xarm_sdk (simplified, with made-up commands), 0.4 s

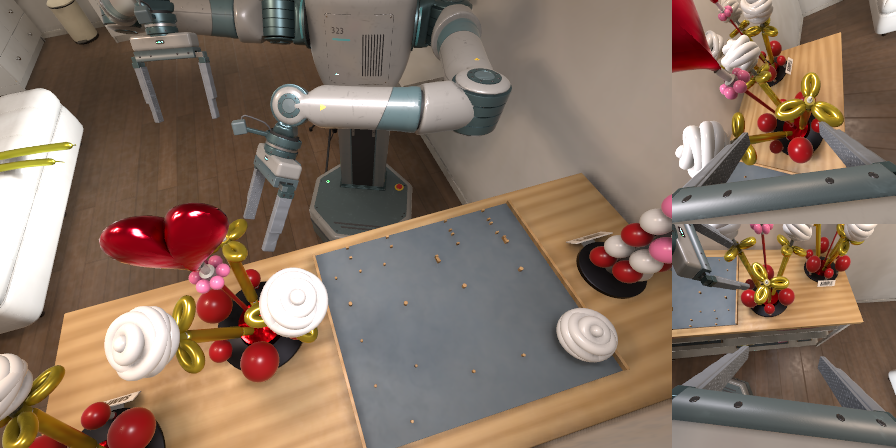R 475 -378 396, 49 9 -87, 18 -98 0, 128. L 719 -147 317, 62 -28 -73, -70 -61 -36, 128. Base. Camera 1026 101 882, -51 -13 -85, -15 99 -6
right.set_servo_cartesian([474.5, -377.8, 396.3, -179.7, -29.7, 10.2])
right.set_gripper_position(849)
left.set_servo_cartesian([719.1, -147.2, 317.3, -153.9, -35.5, -64.8])
left.set_gripper_position(849)
base.move(0.0, 0.0, 0.0)

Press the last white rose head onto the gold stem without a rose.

right.set_servo_cartesian([474.3, -377.9, 396.3, -179.8, -29.7, 10.2])
right.set_gripper_position(850)
left.set_servo_cartesian([729.7, -28.3, 296.3, -154.5, -39.4, -53.6])
base.move(0.0, -0.1, 0.0)
